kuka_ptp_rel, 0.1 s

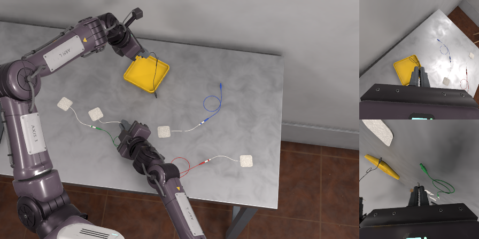R joints 49 -15 -80 63 -22 -22 8, 429 384 31, 24 81 -53, -82 -13 -56, 4. L joints -36 128 0 79 -12 39 -59, 603 481 165, 45 -28 -84, -22 -95 20, 4. Torso joints 672. Camera 62 -177 1634, 29 26 -92, 74 -67 4

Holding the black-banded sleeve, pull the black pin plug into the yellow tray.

R: PTP_REL {A1 0.08, A2 -0.10, A3 -0.79, A4 -0.63, A5 0.74, A6 0.54, A7 0.39}
R: GRIP(18.8)
L: PTP_REL {A1 -3.03, A2 -0.07, A3 0.64, A4 1.18, A5 1.08, A6 -5.42, A7 -0.09}
L: GRIP(0.3)
SET_torso({t1 0.9})
